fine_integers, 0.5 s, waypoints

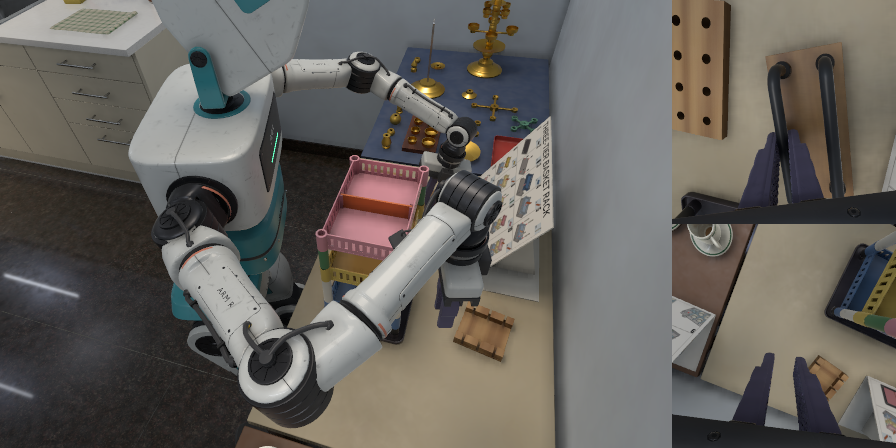R 450 -290 321, 0 0 -100, 0 100 0, 24. L 507 239 54, -23 1 -97, 97 -6 -23, 11. Base. Camera 316 -692 969, -6 68 -73, 100 3 -5
44985,-29043,32068,5,31393,32,2369,50686,23862,5383,-21584,-20275,2383,1134,0,0,0

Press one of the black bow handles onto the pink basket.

44972,-29022,32088,6,31392,32,2369,50768,23699,25160,-19798,-22177,2644,2,-4,0,0
